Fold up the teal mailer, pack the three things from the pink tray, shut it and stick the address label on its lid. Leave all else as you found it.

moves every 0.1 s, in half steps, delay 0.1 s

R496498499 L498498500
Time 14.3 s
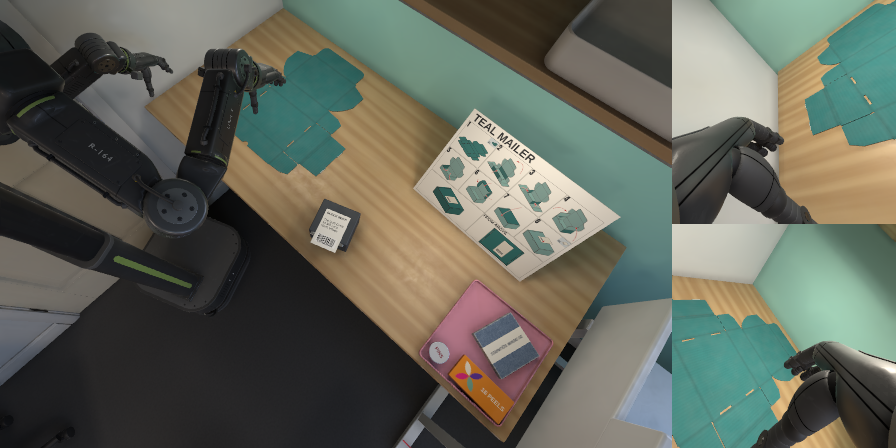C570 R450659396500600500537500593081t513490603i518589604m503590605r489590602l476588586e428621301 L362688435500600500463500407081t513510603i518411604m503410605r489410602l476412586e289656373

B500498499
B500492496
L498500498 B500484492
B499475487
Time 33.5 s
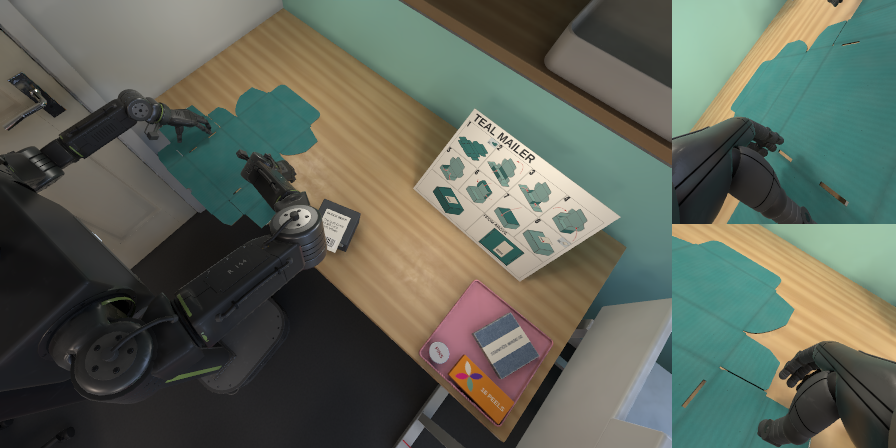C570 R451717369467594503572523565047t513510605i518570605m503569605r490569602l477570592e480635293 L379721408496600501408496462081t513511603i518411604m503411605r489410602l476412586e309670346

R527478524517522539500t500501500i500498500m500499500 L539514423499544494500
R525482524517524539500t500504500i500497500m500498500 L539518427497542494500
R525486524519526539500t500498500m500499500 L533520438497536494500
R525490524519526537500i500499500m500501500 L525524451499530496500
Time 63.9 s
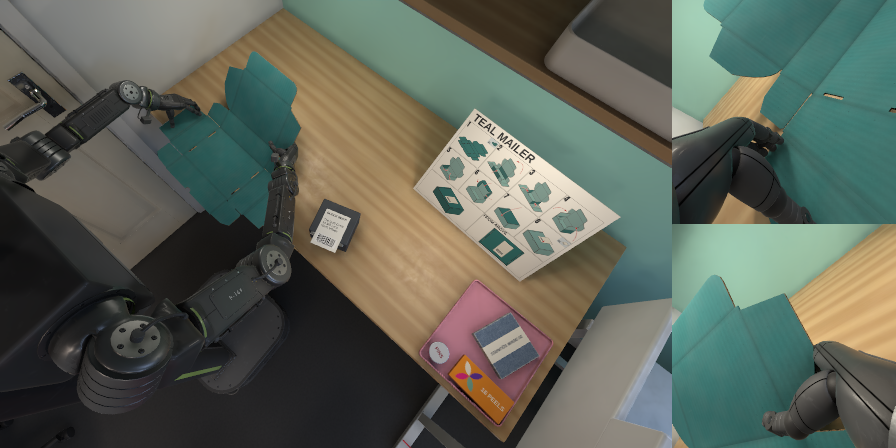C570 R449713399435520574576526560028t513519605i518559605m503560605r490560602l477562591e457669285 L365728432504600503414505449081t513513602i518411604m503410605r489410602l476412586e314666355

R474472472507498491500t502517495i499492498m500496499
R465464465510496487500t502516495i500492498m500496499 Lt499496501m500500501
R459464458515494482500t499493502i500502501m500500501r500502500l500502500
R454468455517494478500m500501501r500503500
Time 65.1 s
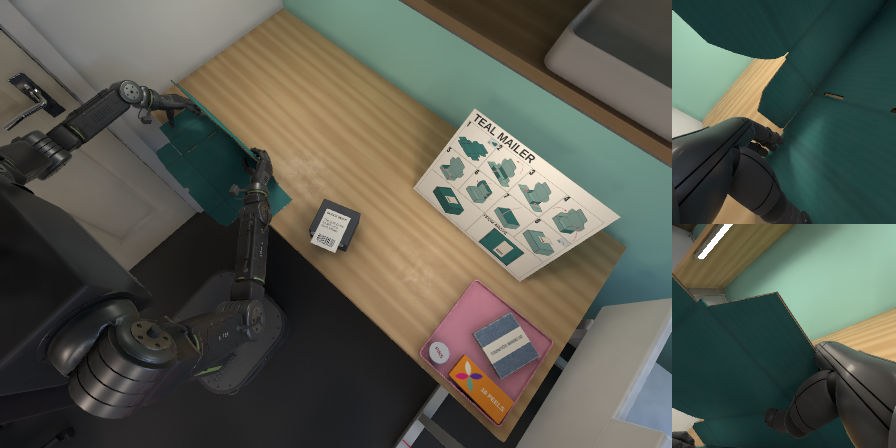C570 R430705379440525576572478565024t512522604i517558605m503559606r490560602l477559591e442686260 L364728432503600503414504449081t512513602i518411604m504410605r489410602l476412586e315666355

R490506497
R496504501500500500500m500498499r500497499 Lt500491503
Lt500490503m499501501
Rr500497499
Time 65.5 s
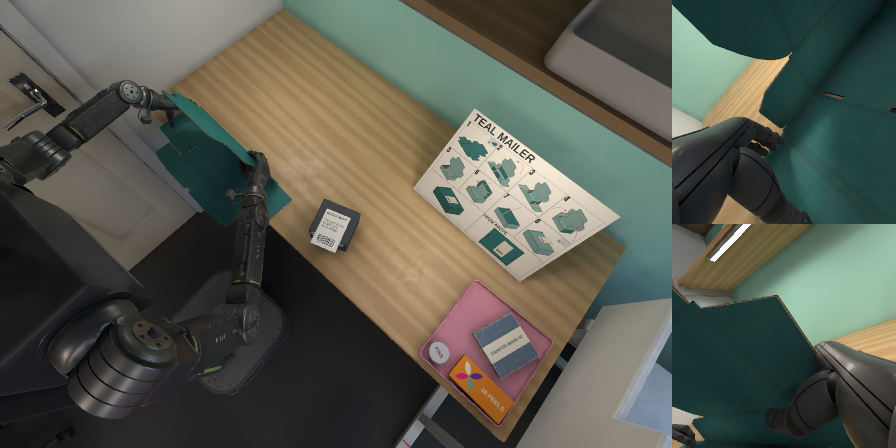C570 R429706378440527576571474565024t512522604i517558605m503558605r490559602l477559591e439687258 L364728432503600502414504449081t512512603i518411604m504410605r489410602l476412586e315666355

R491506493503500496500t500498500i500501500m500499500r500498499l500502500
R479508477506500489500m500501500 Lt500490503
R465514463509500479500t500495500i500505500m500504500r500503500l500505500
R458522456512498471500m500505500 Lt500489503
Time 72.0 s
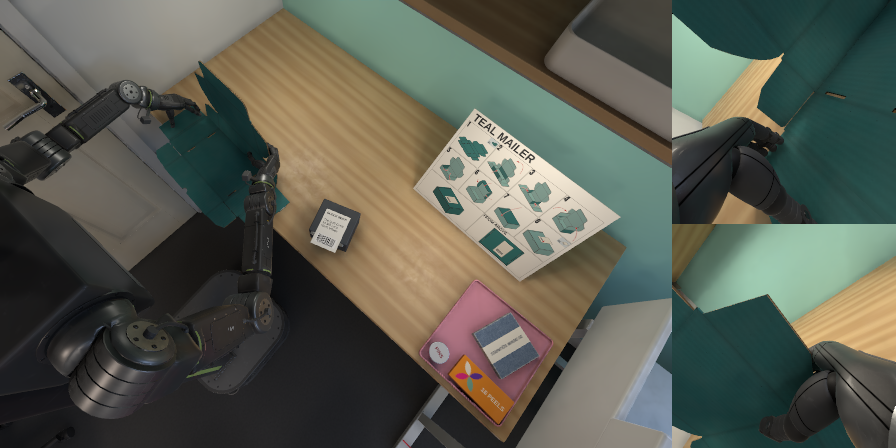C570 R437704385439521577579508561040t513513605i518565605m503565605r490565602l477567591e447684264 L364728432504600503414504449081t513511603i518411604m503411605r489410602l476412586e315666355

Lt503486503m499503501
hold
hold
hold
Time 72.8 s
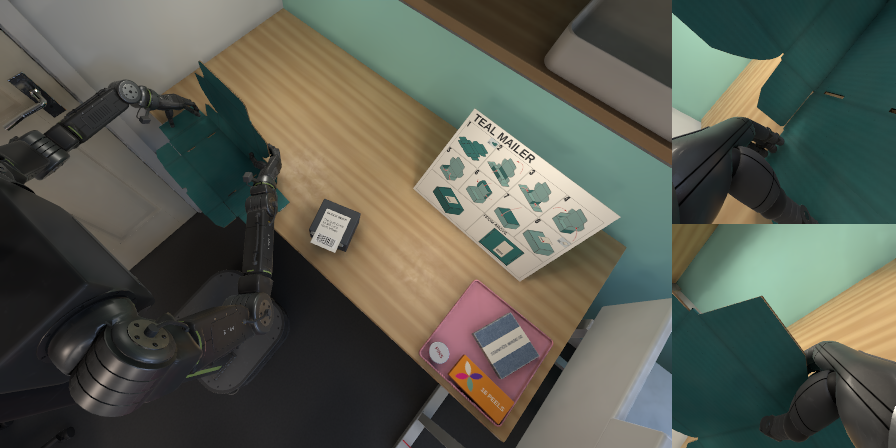C570 R439705384440521577580505560038t513514605i518564605m503565605r490565602l476566591e447684262 L363727431503600502414503449080t513506605i518413605m503414605r490413602l476414587e313666355

R552498477510494471500t500501500i500499500 L507462465500516498500
R555502494510486473500m500499500 L516474458500526500500
R544504504507486479500 L527482453500536500500
R530504504 L531488452500544502500
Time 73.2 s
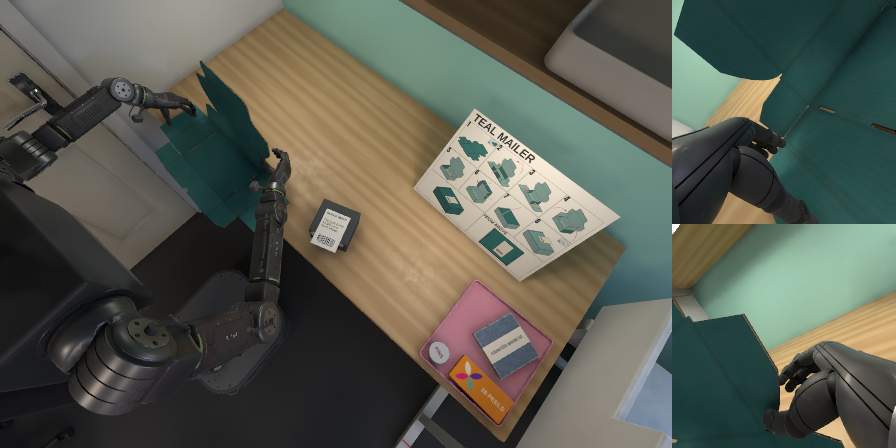C570 R447705380443527577578489562031t513519604i518562605m503562605r490563602l476564591e452684259 L364721426504600502410504456078t513506605i518416606m503415605r490414602l476415587e308664353

Rt500499500 L535488448500548502500
R503498496500498498500 L536490446498548502500
L538492447498548500500
L541494449498548500500
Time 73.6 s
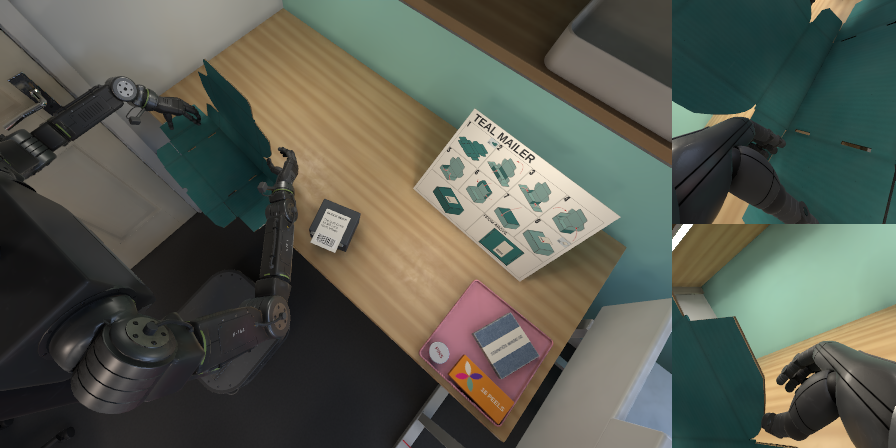C570 R450706381441529576575484564033t512517605i518562605m503562605r490563602l476564591e456681260 L370720419503600501402503480079t512506604i518416606m503415605r490414602l476415588e308663353

L545496450500550500500
L547498450502550500500
L551500451502548500500
L553504451504548501500
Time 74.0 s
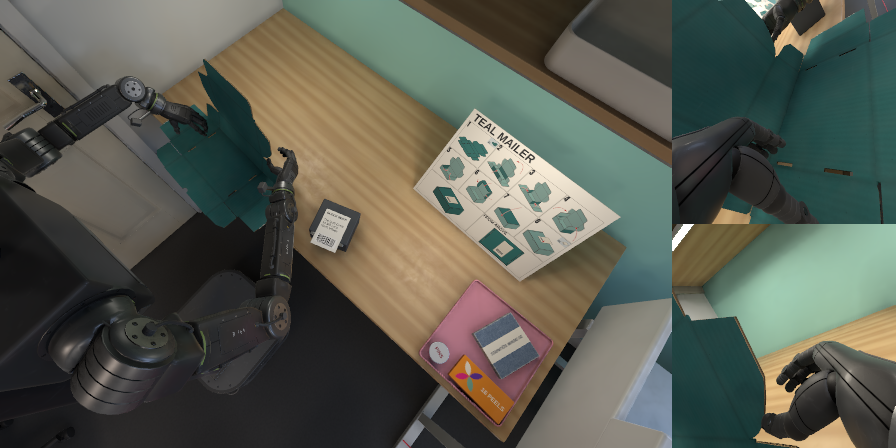C570 R450706381441529575575484565033t512516605i518562605m503562605r490563602l476564591e457681260 L377719411503600500400503508079t512506604i518416606m503415605r490414602l476415588e311664355

L557508451506548499500
L561512452506548497500e535502521
L563514454507546495500e537496523
L563516456509546495500e539492528
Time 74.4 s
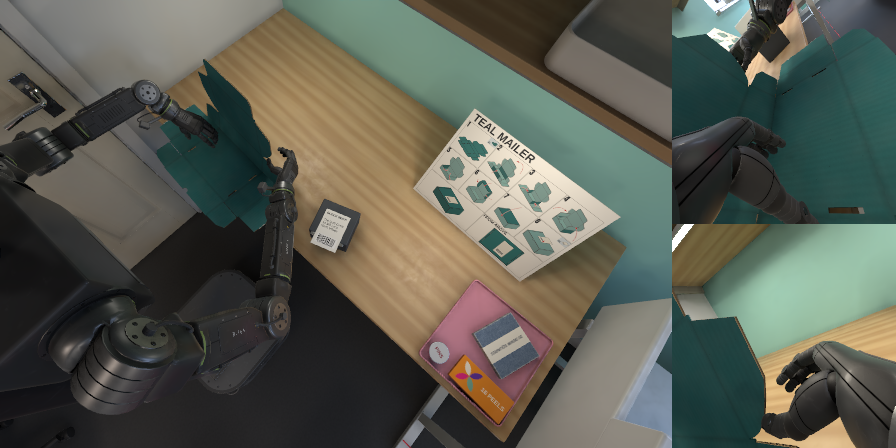C570 R450706381441529575575484565033t512516605i518562605m503562605r490563602l476564591e456681260 L386720403504600503406503535079t512506604i518416606m503415605r490414602l476415588e316665357

L558518460509542495500e542500520
L551520465507536495500
L536522475505524497500
L520524485502514498500
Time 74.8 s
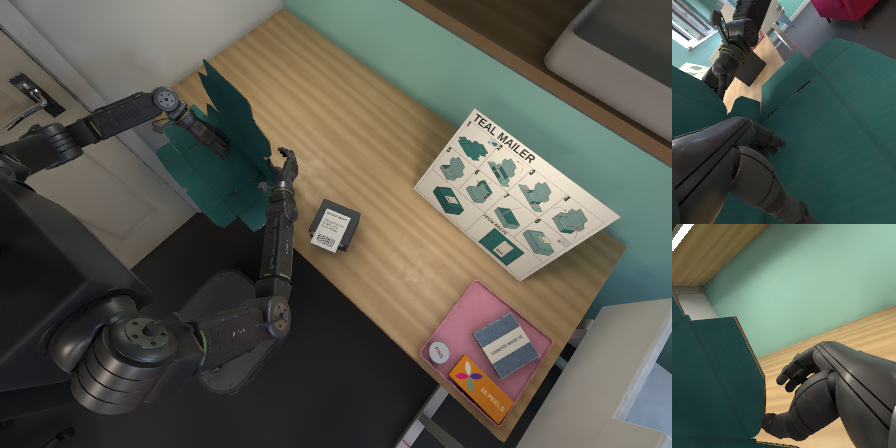C570 R450706381441529575575484565033t512516605i518562605m503562605r490563602l476564591e456681260 L396724397507600506418503557079t512506604i518416606m503415605r490414602l476415588e322665361

L509526491
L503526496
L500522498
L498518498i500498499
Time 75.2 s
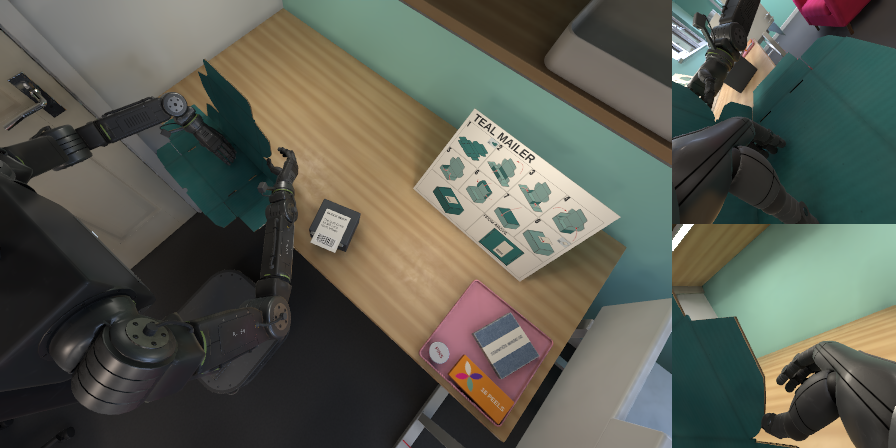C570 R450706381441529575575484565033t512516605i518562605m503562605r490563602l476564591e456681260 L399728395509599506421503562080t512507604i518416606m503415605r490414602l476415588e326667360

L500518502500496500500
L499518504500490500500i500497498
L501518506500488500500t501497500i500495498
L501518508500488500500t501497501
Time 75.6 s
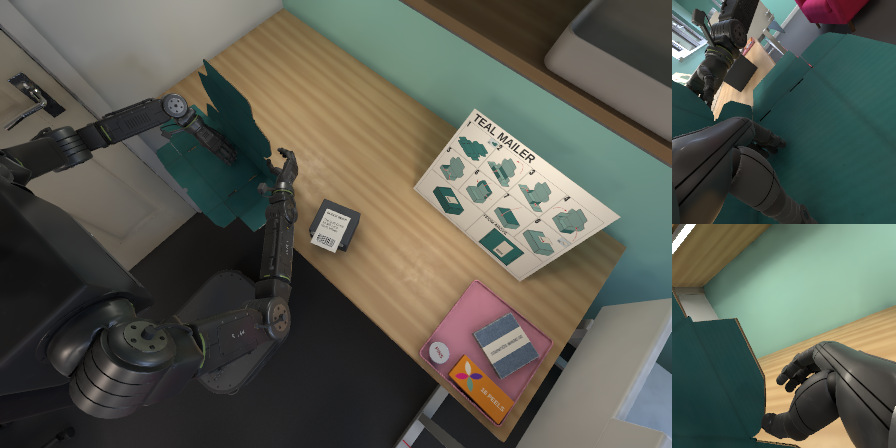C570 R450705380441529575575484565033t512516605i518562605m503562605r490563602l476564591e456681260 L399728395509599507420503560080t512509604i518416606m504415605r490414602l476415588e327667360

Li500495498
Lt502496502i500495498
Lt502495501i500495497
L497516504498498500500i499495497
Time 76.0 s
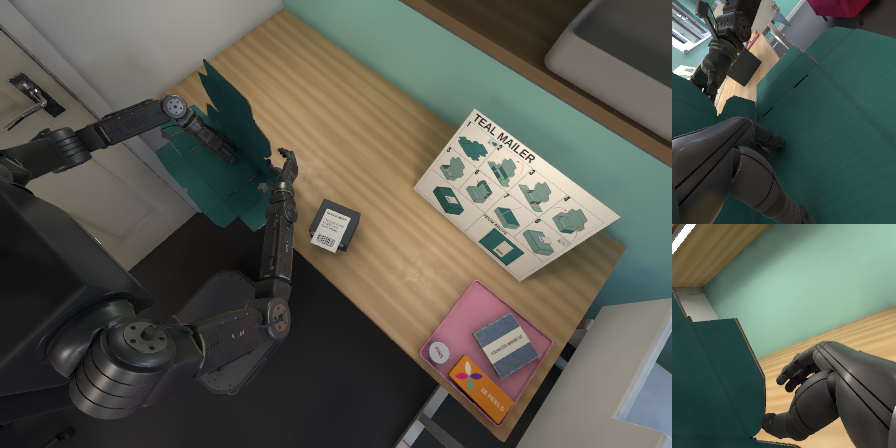C570 R450705380441529575575484565033t512516605i518562605m503562605r490563602l476564591e456681260 L400728396508599508418502557081t512508604i518415605m505414604r490414602l476415588e326667360

Li499495497
Li499495497m497502502
R499500492500506500500 Li500494497
R498502473502516498500 Li500494497m497503502
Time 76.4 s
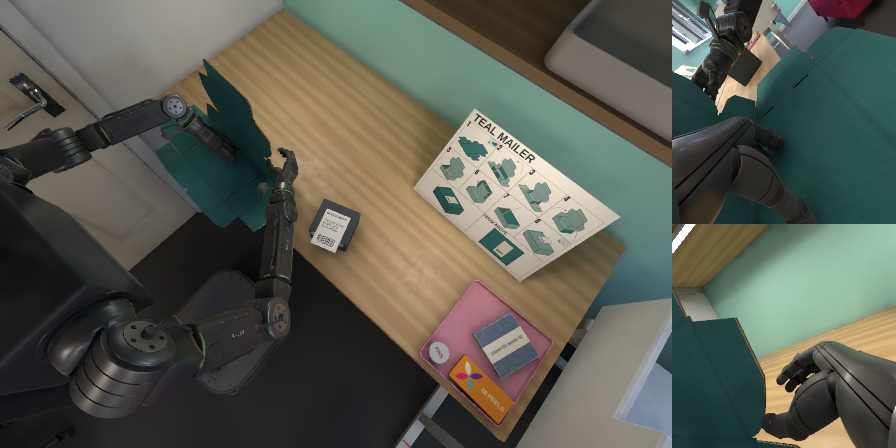C570 R450705380441529575575484565033t512516605i518562605m503562605r490563602l476564591e457681260 L399728396509599507418503557081t512507604i517413605m505413604r490414602l476415588e326667360

R513508476505522493500 Lt502497501i500497498
R544520500510522485500 Lt501498500i500502501m496503502
R554538520513518482500 Lt501500499i500503501
R540556520510516485500 Lt501503499i500503501m497504502
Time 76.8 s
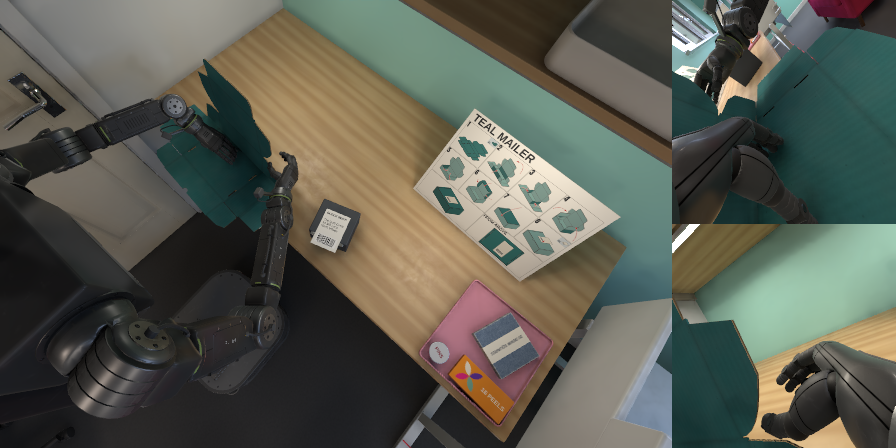C570 R453706377449529581580480557033t512516605i518562605m503562605r490563602l476564591e448685257 L399728396509599507418503557081t512507604i517412604m504413605r490414602l476415588e326667360

R514568504505514493500 Lt502503499
R491570489 Lt501506498m497504501
R475556476500508500500t500499500i500501500m500501500r500501500l500501500 Lt501503498i501502500
R463532464500504500500 Lt501502499m497504501
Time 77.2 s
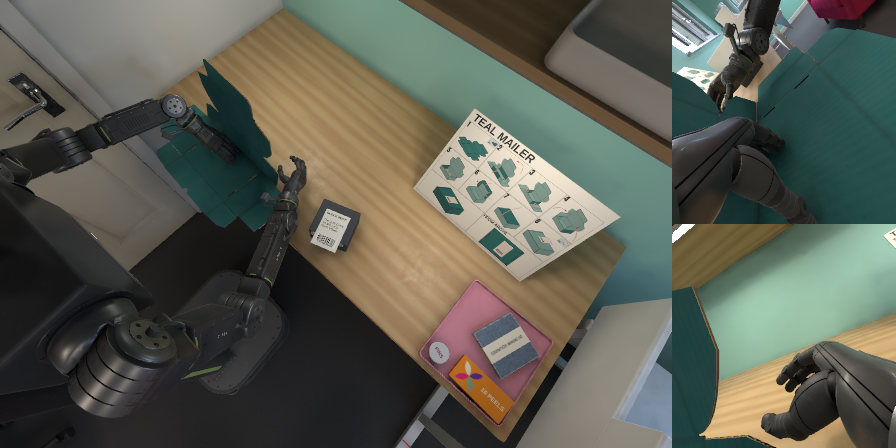C570 R458716379458528586582472549033t512516605i518562605m503562605r490563602l476564591e440685264 L400728396510599507418504557081t512508603i517414605m503414605r490414602l476415588e326667360

R455512457500500500500t500498500i500502500m500502500r500502500l500502500
R450500455t500497500 Lt501502500
R444496466498494502500t500495500i500503500m500503500r500503500l500503500 Lt501501500
R439496487497490504500t500495500
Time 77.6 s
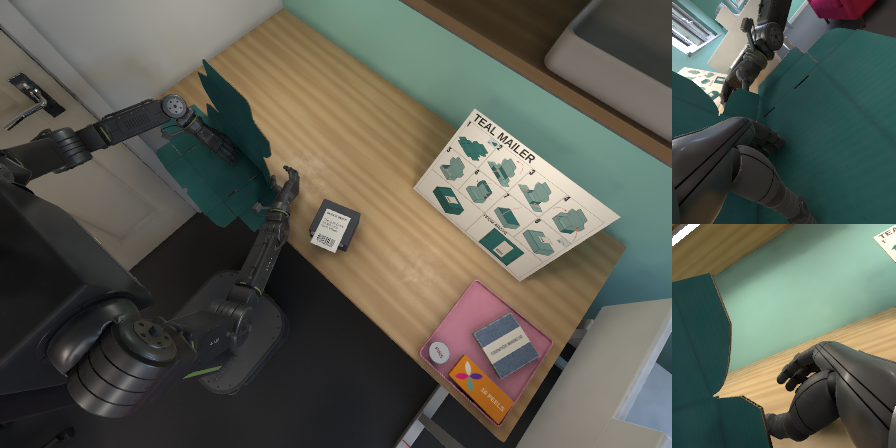C570 R451720373459528587583472548036t512516605i518564605m503564605r490564602l476566592e434688257 L400728396510599507418505557081t512509602i518415605m503414605r490414602l476415588e326667360

R440496510495488507500t501493500i500504500m500504500r500504500l501504500 Li500501501m498504502
R449496529492488513500t501493499i500504500r500504500
R462496543490486517500t501492499i500504500m500504500r500504500l500504500
R474496553487486518500t501492499i500504500m500504500r500504500l500504500
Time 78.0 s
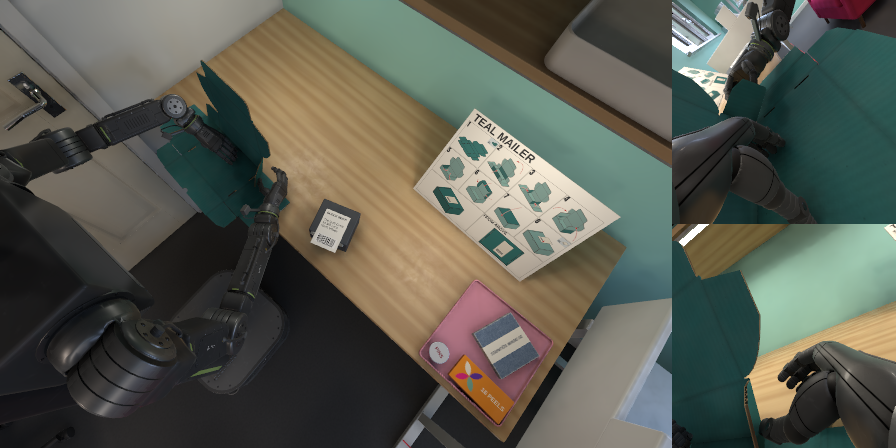C570 R441719372453528584581476554045t512510604i518568605m503568605r490568602l477570592e432689255 L400728396510599507418504557081t512509602i518415605m503414605r490414602l476415588e326667360

R481496552485486520500t501497500i500500499m500501500r500501500l500501500
R478498541483486520500t501500500i500499500m500499500r500499500l500499500 Li500500499
R476500527486488516500t500505501i500496500m500496500r500496500l500495500
R477502517t500507501m500496500 Li500499499
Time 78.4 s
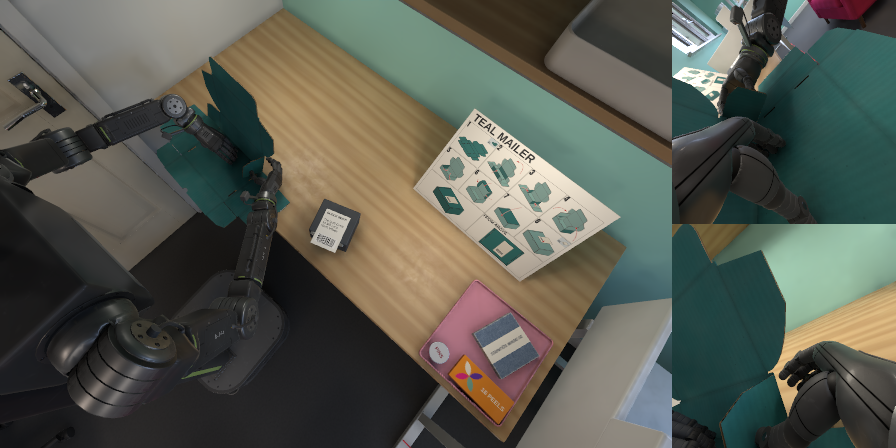C570 R437718380443528577578490561053t512504604i518569605m503570605r490571602l477572592e439686262 L400728396510599507418505557081t512509602i518415606m503414605r490414602l476415588e326667360

R481502509495496505500t500507501i500499500m500495500r500495500l500495500 Li500497499
R485500506i500501500m500496500
R487500504t501504500m500495500r500495500l500495500 Li500496498m499505501
R490500503t501504500r500496500
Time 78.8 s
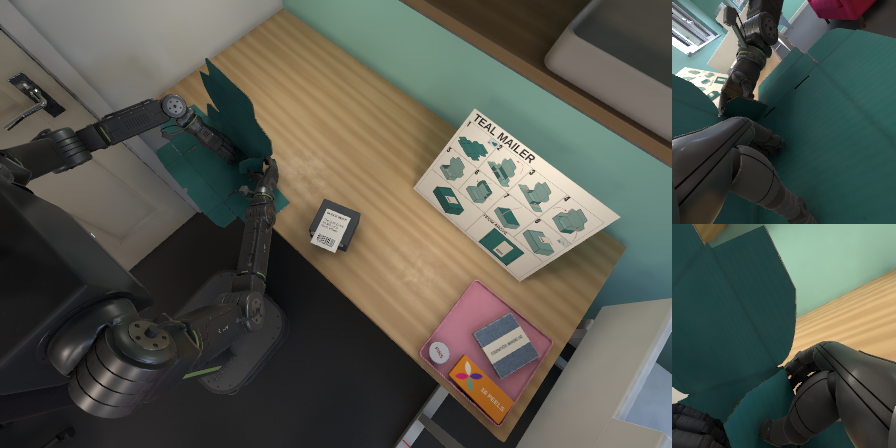C570 R433718382439529574577496564044t512510605i518569605m503565605r490565602l477567592e441685264 L400728396510599506418505557081t512509602i518415606m503414605r490414602l476415588e326667360

R492502503t501504500m501500500r500495500l500495500 Li500496498
R492502503t501505500r500496500 Li500496498
R493500505t501510500r500495500l500495500 Li500495497
R493500505t501504499i500497500m500497499r500501500l500502500 Li500494497
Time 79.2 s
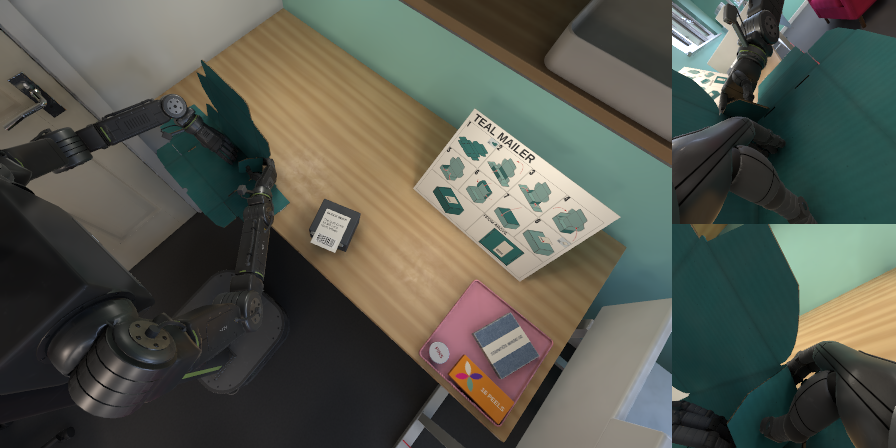C570 R432719382439529574576496564041t512514605i517570605m504565606r490561602l477561592e440685265 L400728396510599507418504557081t512509602i518415606m503414605r490414602l476415588e326667360

R493500507t501511498i500493500m500495499 Li500493497
R493502507t502516495i500489499m500493498r500501500 Li500493496
R493502507t502517496i500490499r500498499 Li501493496
Rt501515496i500489498m500491499r500497499l500498500 Li500499499
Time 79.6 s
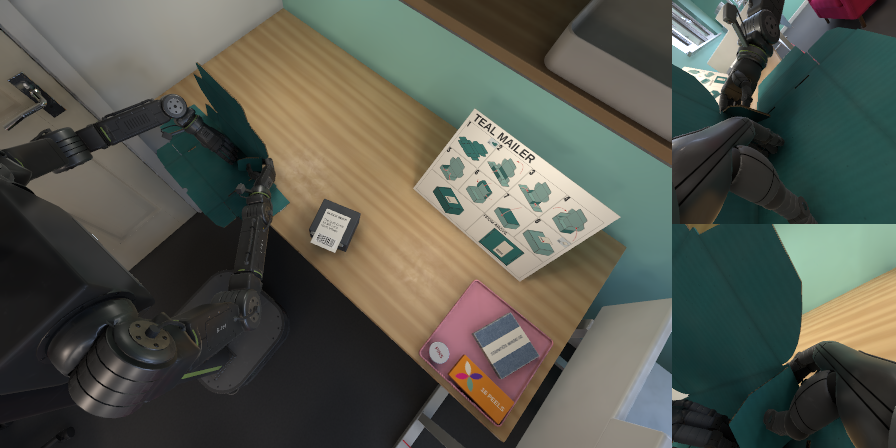C570 R431719383439529574577496564028t513523603i517565605m504562605r489561602l477563592e439685265 L400728396510599507418504557081t512509602i517412605m503414605r490414602l476415588e326667360

R497500504t500508498i500490498m500491499l500495500 Li500503501
Ri500490498m500490499r500498500l500494500
Rt500502500i500493499l500494500
Rt500501500i500497500l500495500 Li500501500
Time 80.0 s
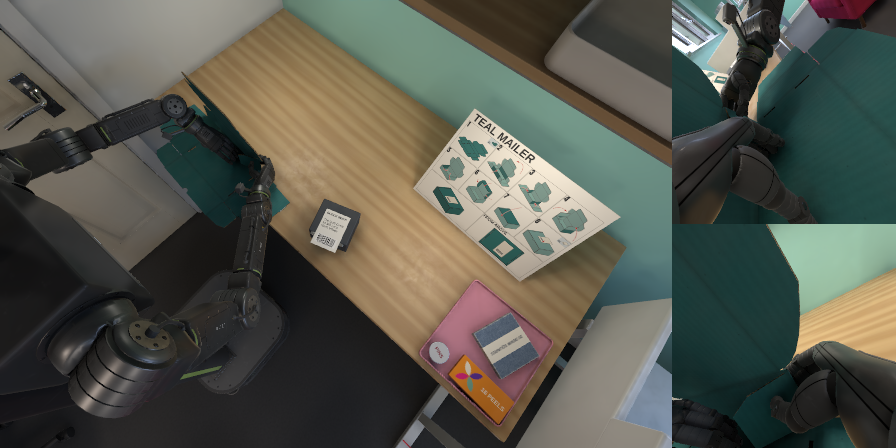C570 R431719383439529574577496564009t513533601i518556604m504555604r489559601l477559592e439685266 L400728396510599507418504557081t513509602i517414605m503414605r490414602l476415588e326667360

Rt500502500l500496500 Lm498506502
Rt500504499i500499500m500496499r500499500
R500500498498502502500 Li501499499
R507500491495506503500t500500501i500500501m500497500l500498500 Li501498499
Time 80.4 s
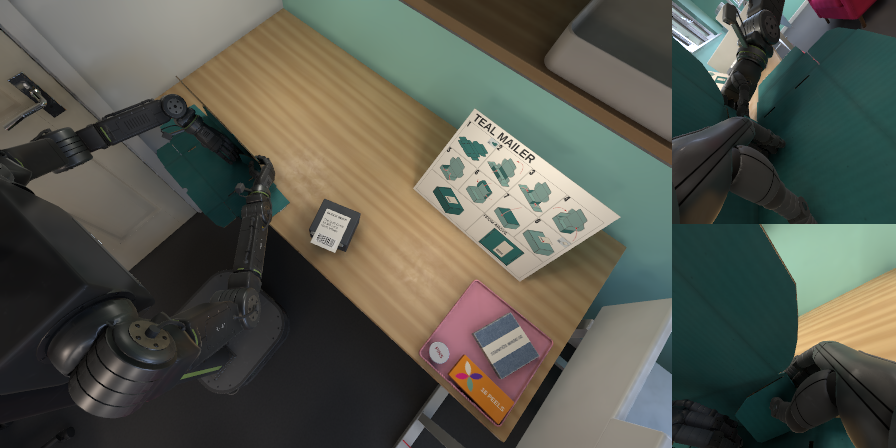C570 R431718383439529574577496564008t513533602i518554604m504552604r489558602l476554592e439685266 L400728396510599507418505557081t513509602i517416606m503415605r490414602l476415588e326667360

R514500486495508505500i500500501m500499500l500499500 Li501498498
R519498482t500500499i500500499m500500499r500501500l500501500 Li501498498
R520498485t500501499i500500499 Li501497498
R520498487t500500499i500501499m500500499r500502500l500503500 Li501496497
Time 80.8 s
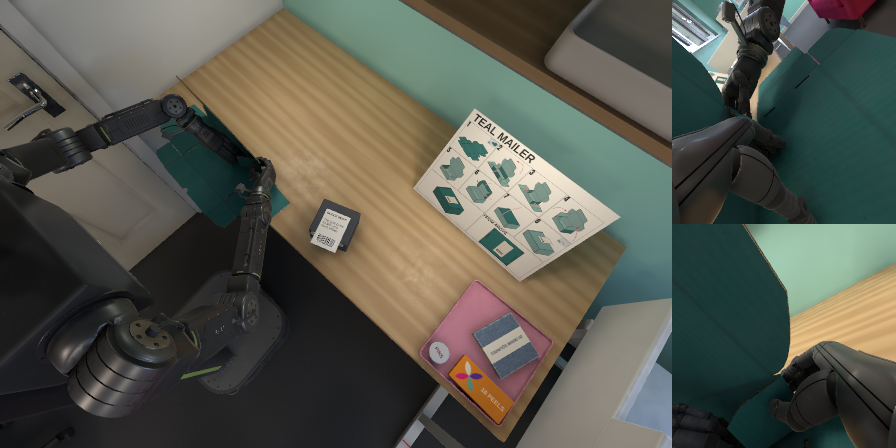C570 R432718382441529575579499562010t513531603i518554605m504554605r489557602l476553592e439686263 L400728396510599506418505557081t512509602i518416606m503414605r490414602l476415588e326667360

R521498491t500501500i500499500m500498500r500501500l500501500 Li501495497
R523498497i500499500m500499500 Li500495496
R526494500498498498500t500494500i500505500m500506500r500506500l500506500 Li500498500
R525490493495496493500t500481501i500514501m500513500r500512500l501512500 Li499502502
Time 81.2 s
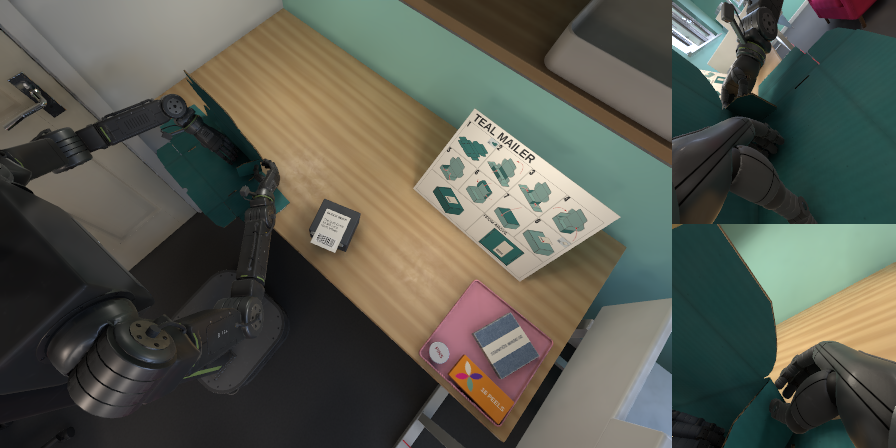C570 R436718380441529576579499561010t513532602i518555604m504553604r489559602l476555592e441686261 L400728396510599507418505557081t512509602i518411603m503414605r490414602l476415588e326667360

R522484485490492484500t500481502i500513501m500513501r500510500l500512500 Li499505503
R522480475484488473500i500507501r500504500l501509500
R515476468481486465500t500496501i500500501m500502500r500498500l500503500e583478471
R504474458481486461500t500494500i500504500m500505500r500503500l500506500
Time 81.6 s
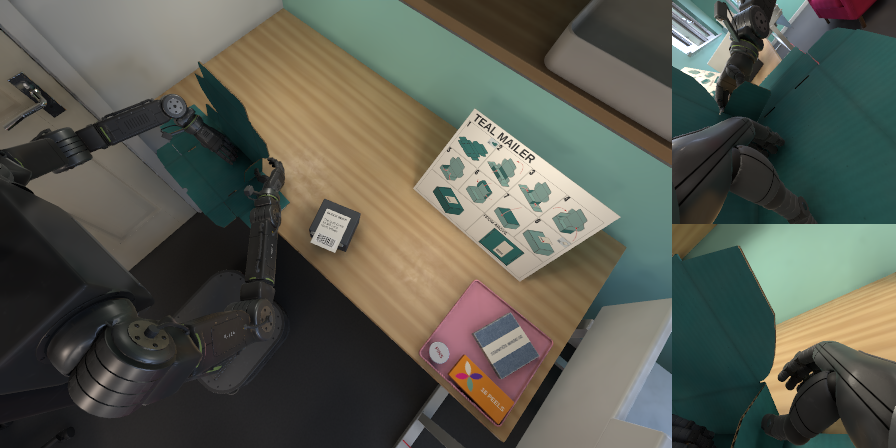C570 R440716377441537572577497564040t513514604i518567605m504566605r489569602l477567592e449684259 L400728396510599507418505557081t512509602i517414605m503414605r490414602l476415588e326667360

R486474443483486459500t500489500i500510500m500510500r500509500l500508499
R462474426486486456500t500484500i500515499m500516500r500514500l500512498
R439476413488488454500t500484500i500512500m500515500r500515500l500511496
R423478402492490454500i500509500r500509500l500507497e488510424
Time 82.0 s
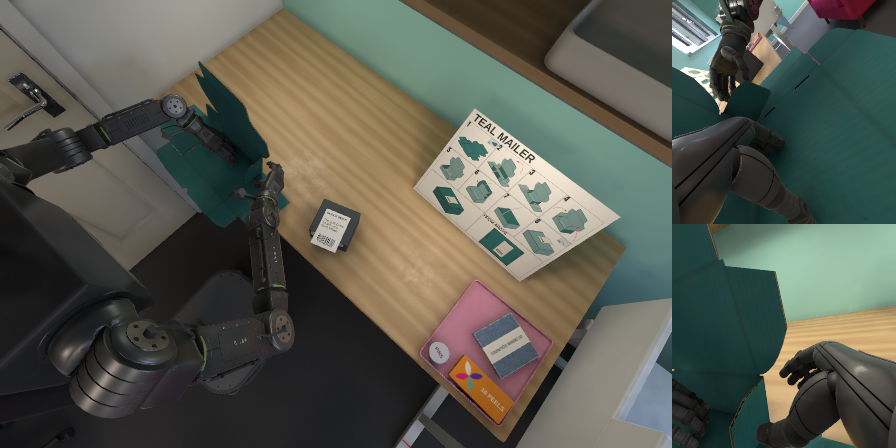C570 R439712368447557563569486571059t512504604i518576605m504575605r489576602l477576591e459682252 L400728396510599506418505557081t512509602i517414605m503415605r490414602l476415588e326667360

R415482403494492455500i500505500r500505500l500505498
R412486409494492455500l500501500
R410500421496492453500l500501500 Li501502501
R410516433498492453500l500501500e440518455 Lm499506502
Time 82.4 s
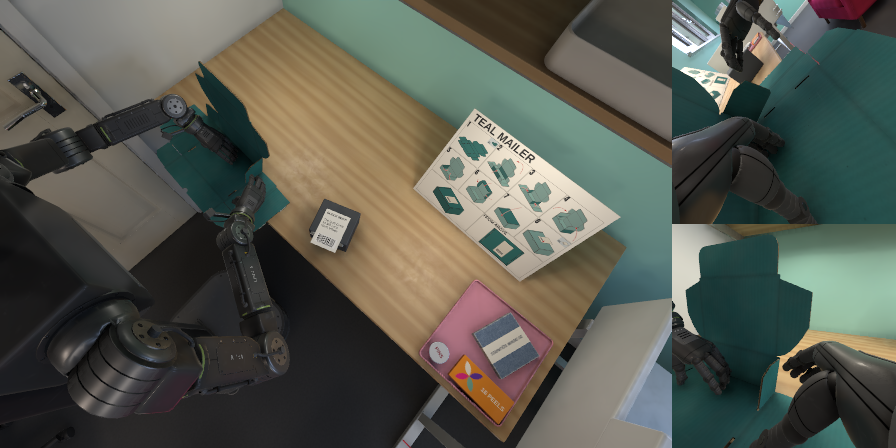C570 R426709352461572558561472575079t512493604i518585605m504585605r489585602l476584588e456684239 L400728396510599507418505557081t512509602i517414605m503415605r490414602l476415588e326667360

R413528445500494454500e432518464
R419534456502496460500e433516472
R438530469500498470500 Li500501500
R462518483501498482500
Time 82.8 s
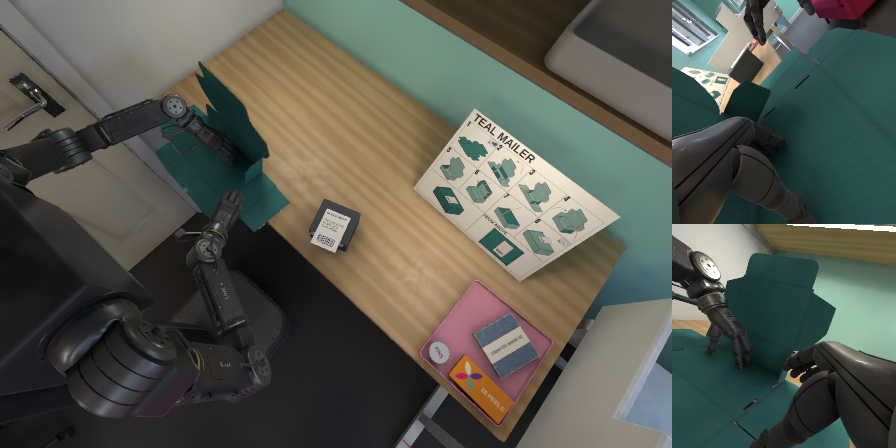C570 R413713342480580557549458577079t512493604i518585605m504585605r489586602l477584588e445687232 L400728396510599507418505557081t512509602i518415606m503415605r490414602l476415588e326667360

Li500501499
Li500500499
Li500499498m499506501
Li500498498
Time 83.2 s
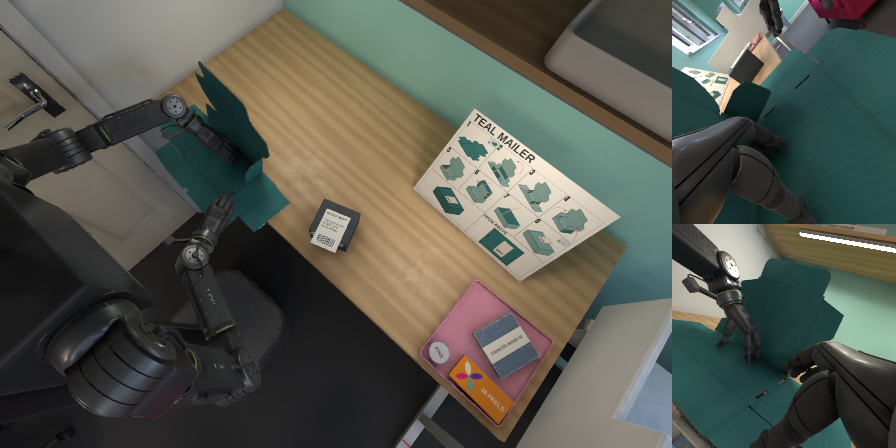C570 R408715340486581557545454577079t512493604i518585605m504585605r489586602l477584588e441688231 L400728396510599507418505557081t512509602i518417606m503415606r490414602l476415588e326667360

Li501497497
Re526496516
Re552490533 Li500499501
Re572484548
